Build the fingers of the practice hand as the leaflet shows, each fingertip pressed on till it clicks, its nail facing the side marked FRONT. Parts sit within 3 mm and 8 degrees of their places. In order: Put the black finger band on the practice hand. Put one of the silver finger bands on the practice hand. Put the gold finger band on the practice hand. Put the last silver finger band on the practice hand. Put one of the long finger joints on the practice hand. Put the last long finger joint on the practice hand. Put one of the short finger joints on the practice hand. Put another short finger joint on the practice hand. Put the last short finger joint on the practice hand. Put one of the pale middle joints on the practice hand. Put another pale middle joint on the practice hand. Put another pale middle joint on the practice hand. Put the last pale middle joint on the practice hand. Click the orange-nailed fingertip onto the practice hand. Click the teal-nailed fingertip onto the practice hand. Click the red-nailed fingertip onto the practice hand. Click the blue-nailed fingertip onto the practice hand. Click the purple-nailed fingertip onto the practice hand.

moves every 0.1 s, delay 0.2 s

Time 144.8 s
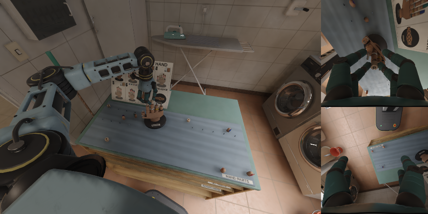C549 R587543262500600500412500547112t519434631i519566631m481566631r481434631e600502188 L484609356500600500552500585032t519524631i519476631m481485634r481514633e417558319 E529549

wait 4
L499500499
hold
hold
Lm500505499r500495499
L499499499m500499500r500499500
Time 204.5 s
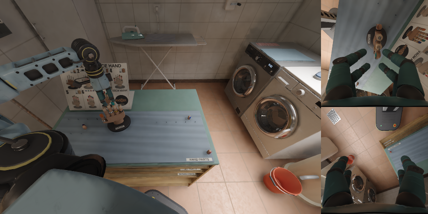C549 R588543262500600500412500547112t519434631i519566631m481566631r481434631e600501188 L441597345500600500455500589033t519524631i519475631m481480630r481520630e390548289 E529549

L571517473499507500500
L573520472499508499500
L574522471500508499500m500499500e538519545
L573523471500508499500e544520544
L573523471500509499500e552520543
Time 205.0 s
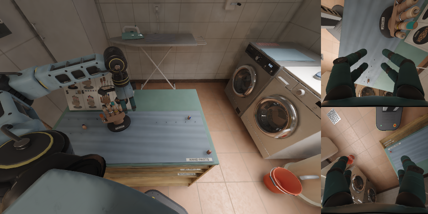C549 R588543262500600500412500547112t519434631i519566631m481566631r481434631e600501188 L469603335499600499463500593032t519524631i519476631m481477631r481524631e400554305 E529549

L573523472500509499500
L574524472500510499500
L574524472500510499500
L574524472500510499500
L574524472501509499500
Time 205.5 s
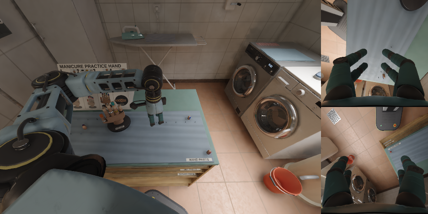C549 R587543262500600500412500547112t519434631i519566631m481566631r481434631e600502188 L499613325499600499476501597032t519524631i519476631m481476631r481524631e424563322 E529549

L574524472501509498500
L573524472501509498500
L573523472501509498500
L573524472501508499500
L572525472501507499500
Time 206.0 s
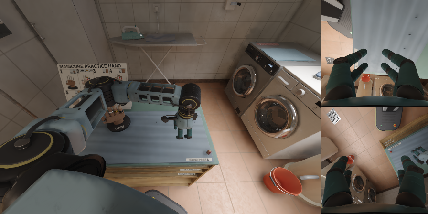C549 R587543262500600500412500547112t519434631i519566631m481566631r481434631e600502188 L529623314499600499488500599032t519524631i519476631m481476631r481524631e454571325 E529549

L565529475501505499500
L555532478500504498500
L538531485500503498500
L521528491
L509519497501501498500
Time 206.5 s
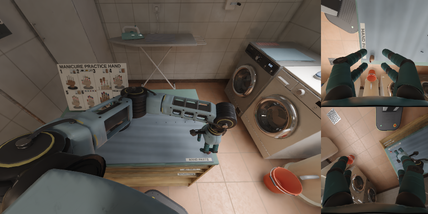C549 R587543262500600500412500547112t519434631i519566631m481566631r481434631e599502188 L555634305498600499496501600032t519524631i519476631m481476631r481524631e479576317 E529549

hold
hold
hold
hold
hold
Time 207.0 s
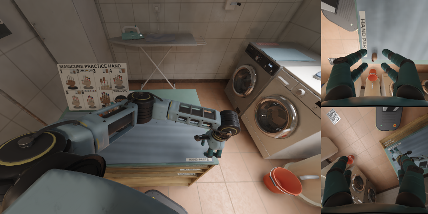C549 R587543262500600500412500547112t519434631i519566631m481566631r481434631e600502188 L557639304500600500497500600032t519524631i519476631m481476631r481524631e482577315 E529549

hold
hold
hold
L498500500
L497500500
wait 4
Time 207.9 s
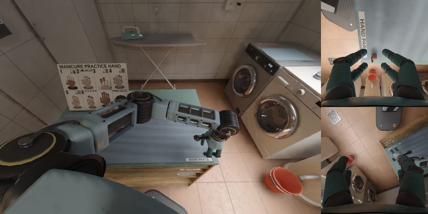C549 R587543262500600500412500547112t519434631i519566631m481566631r481434631e600502188 L557640304500600500497500600032t519524631i519476631m481476631r481524631e481578316 E529549

L498507499
L498515499
L498521499
L498522500
L498519500
L498515500
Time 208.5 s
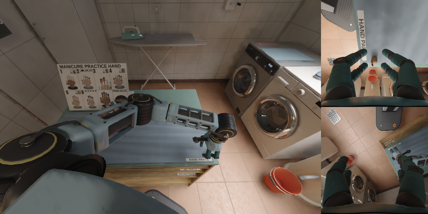C549 R587543262500600500412500547112t519434631i519566631m481566631r481434631e600502188 L557645304500600500497500600032t519524631i519476631m481476631r481524631e482580314 E529549

L499511499
L499508499
hold
hold
hold
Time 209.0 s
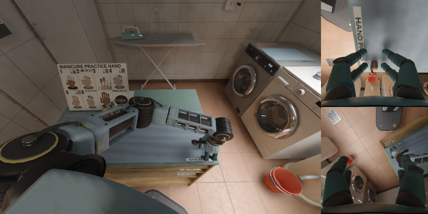C549 R587543262500600500412500547112t519434631i519566631m481566631r481434631e600502188 L557650304500600500497500600032t519524631i519476631m481476631r481524631e482582313 E529549

L499500500
hold
hold
hold
L500499499
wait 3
L499500500
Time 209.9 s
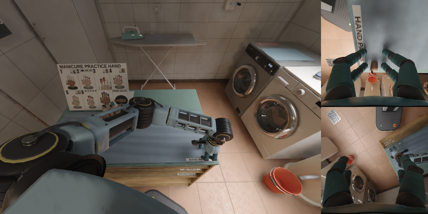C549 R587543262500600500412500547112t519434631i519566631m481566631r481434631e600502188 L557650304500600500497500600032t519524631i519476631m481476631r481524631e482582313 E529549

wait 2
Lm500506501r500494501
Lm500512497r500487497
Lm500512497
Lm500513496r500487496
Lm500512496r500488495
Lm500512495r500488495
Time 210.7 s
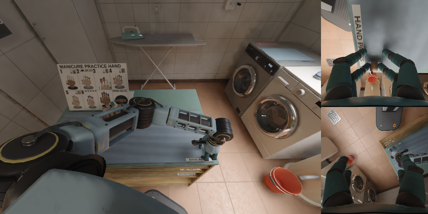C549 R587543262500600500412500547112t519434631i519566631m481566631r481434631e600502188 L557651304500600500497500600032t519524631i519476631m481485630r481515630e482582313 E529549

Lr500488495
hold
hold
L499492499
L498484500
L491473502
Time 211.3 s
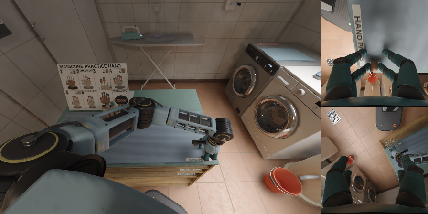C549 R587543262500600500412500547112t519434631i519566631m481566631r481434631e600502188 L557651304500600500497500600032t519524631i519476631m481485629r481515630e482582313 E529549

L482465506
L465461511
L449462517
L437465521e441482526
L430468523
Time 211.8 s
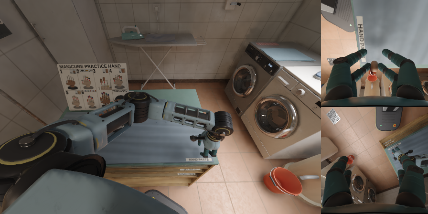C549 R587544262500600500412500547112t519434631i519566631m481566631r481434631e599502188 L550639306501600500497500600032t519524631i519476631m481485629r481515630e472577320 E529549

L428470524
L427471524
L427471524
L426471524500499502500
L426471524
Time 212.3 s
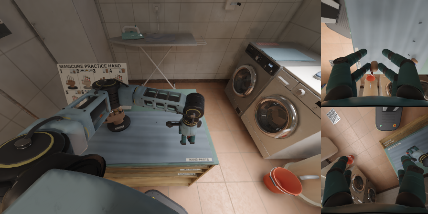C549 R587543262500600500412500547112t519434631i519566631m481566631r481434631e600502188 L523626316502600500497500600032t519524631i519476631m481485629r481515630e443569326 E529549

L427471524
L427472524
L427472523
L427472523
L427471524
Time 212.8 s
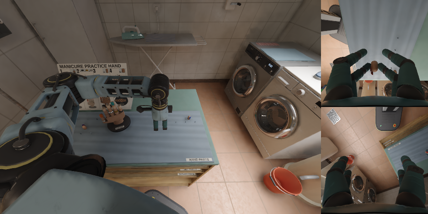C549 R587543262500600500412500547112t519434631i519566631m481566631r481434631e600502188 L494614325501600501496499600032t519524631i519476631m481485629r481515630e414560317 E529549

L427471524
L427471524
L427472523
L427472524500499501500
L427474524
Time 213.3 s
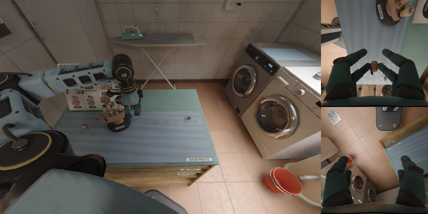C549 R588543262500600500412500547112t519434631i519566631m481566631r481434631e600502188 L465603335501600500496500600032t519524631i519476631m481485629r481515630e395551299 E529549

L428477523e483492467
L434486521
L444496517
L460508512
L475515507
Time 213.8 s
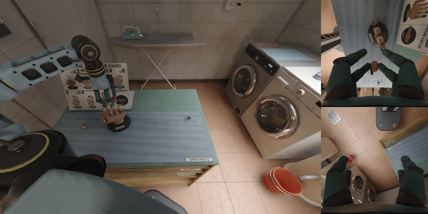C549 R588543262500600500412500547112t519434631i519566631m481566631r481434631e600502188 L437594344501600500495500600032t519524631i519476631m481485629r481515630e388547285 E529549

L488513503
L495507500
hold
hold
hold
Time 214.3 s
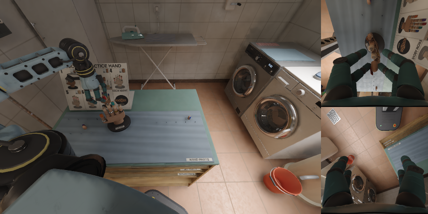C549 R588543262500600500412500547112t519434631i519566631m481566631r481434631e600501188 L428598347500600500495500600032t519524631i519476631m481485629r481515630e387547282 E529549

hold
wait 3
L502499498
hold
hold
hold
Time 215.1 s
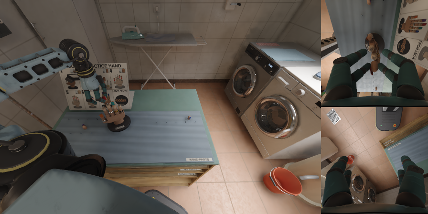C549 R588543262500600500412500547112t519434631i519566631m481566631r481434631e600501188 L428598347500600500495500600032t519524631i519476631m481485629r481515630e387547282 E529549

hold
L500502498500499500500
L500505498500498500500
L501507497500497500500
L501507498500496500500
L501507498
L500507498
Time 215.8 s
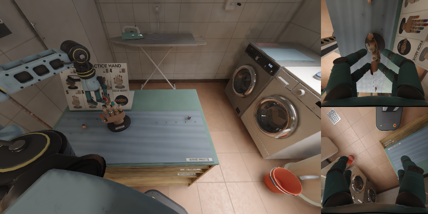C549 R588543262500600500412500547112t519434631i519566631m481566631r481434631e600501188 L429600347500600500493500600032t519524631i519476631m481485629r481515630e387546282 E529549

L500508498500499500500
L500507498
L500505499
hold
hold
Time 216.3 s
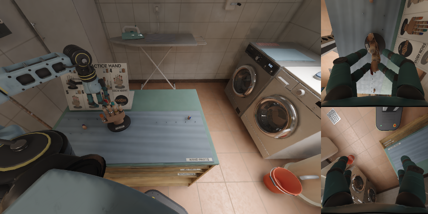C549 R588543262500600500412500547112t519434631i519566631m481566631r481434631e600502188 L429603346500600500490500600032t519524631i519476631m481485629r481515630e387546282 E529549

hold
L501503498
L501507498
L500510498
L500510498
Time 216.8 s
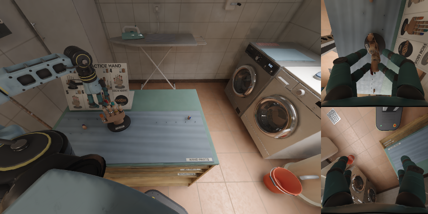C549 R588543262500600500412500547112t519434631i519566631m481566631r481434631e600502188 L429604347500600500490500600032t519524631i519476631m481486629r481515630e387546282 E529549

L500509498
hold
hold
hold
hold
